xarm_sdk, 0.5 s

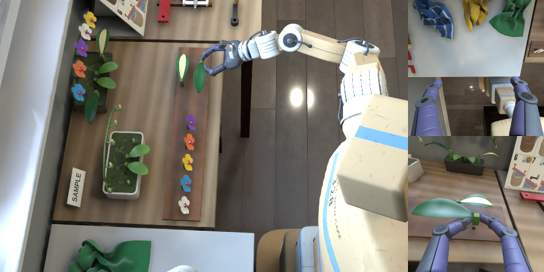R 432 -590 69, 84 -8 -53, -3 -99 10, 8, tips 0 -12 146, 0 13 147. L 453 279 389, 0 0 -100, 0 -100 0, 126, tips 0 75 146, 0 -74 147. Base. Camera 322 420 1664, 6 -43 -90, -100 -3 -5
right.set_servo_cartesian([431.8, -589.7, 69.5, 169.6, -57.3, 6.8])
right.set_gripper_position(56)
right.move_thumb(0.0, -12.3, 145.9)
right.move_index(0.0, 12.6, 146.8)
left.set_servo_cartesian([452.6, 279.1, 388.6, -179.9, -0.2, 0.0])
left.set_gripper_position(850)
left.move_thumb(0.0, 74.5, 146.0)
left.move_index(0.0, -74.1, 146.5)
base.move(0.0, 0.0, 0.0)

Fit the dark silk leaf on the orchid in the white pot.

right.set_servo_cartesian([447.2, -542.9, 123.6, 169.5, -57.3, 6.9])
right.set_gripper_position(0)
right.move_thumb(0.0, -1.0, 141.0)
right.move_index(0.0, -5.8, 138.5)
left.set_servo_cartesian([452.3, 279.2, 388.7, -179.9, -0.2, 0.0])
base.move(0.1, -0.2, 0.0)
